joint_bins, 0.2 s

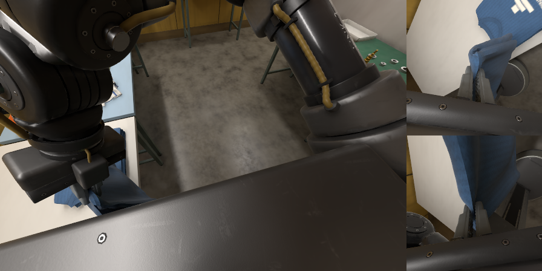R joints 117 -11 -77 115 -52 22 16, 200 175 1225, -32 39 -87, 54 -67 -50, 7. L joints 147 18 -138 124 -74 50 24, 364 309 1224, -32 39 -87, 55 -67 -50, 7. Torso joints 813. Base. Head -15 60. Camera 117 -16 1492, 48 -13 -87, -26 -97 0

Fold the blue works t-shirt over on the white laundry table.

128 128 127 127 128 129 127 11 127 128 127 127 128 128 127 10 128 82 128 128 128 128
